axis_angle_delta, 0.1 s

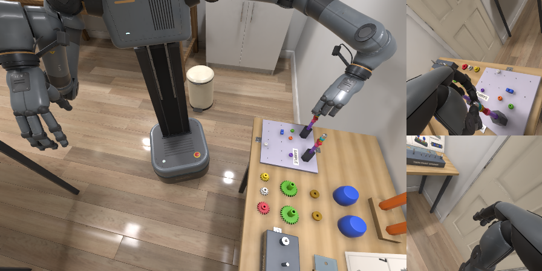R 459 -244 278, 0 0 -100, 100 0 0, 96, tips 17 -13 122, 29 106 123, 6 107 125, -18 107 121. L 477 512 149, 0 0 -100, -54 84 0, 1, tips 17 -34 107, 25 -57 109, 6 -45 63, -14 -43 56. Base. Camera 826 41 639, -57 11 -81, 21 98 -2

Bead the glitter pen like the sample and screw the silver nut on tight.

right position: 0.0 0.0 0.0
left position: -0.1 -0.1 0.0; rotation: 0.01 0.01 -1.00 25.5; gripper: 0.0; thumb: 0.1 -0.6 -0.2; index: 0.0 0.6 -0.2; middle: 0.0 0.0 0.0; ring: 0.0 0.0 0.0
base: 0.0 0.0 0.0
